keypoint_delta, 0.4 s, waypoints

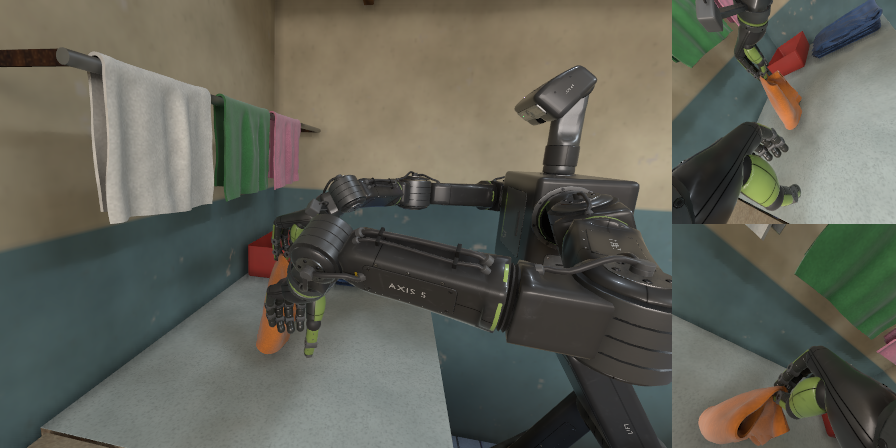R -118 243 756, -25 96 11, -87 -27 41, 0, tips 16 39 124, 21 54 126, 5 53 126, -13 47 121, -28 49 110. L -43 297 499, -3 100 8, 40 9 -91, 49, tips 14 -15 125, 21 -79 125, 4 -79 125, -13 -80 121, -28 -82 109. Base. Camera 487, 1 21 98, 100 -4 0

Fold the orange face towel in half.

R505524492516502494516504494t504534481i498476489m500489494r500500500l500501500 L500499498498500504502501496t500500500i500500500m500499500r500500500l500501500 B500500500
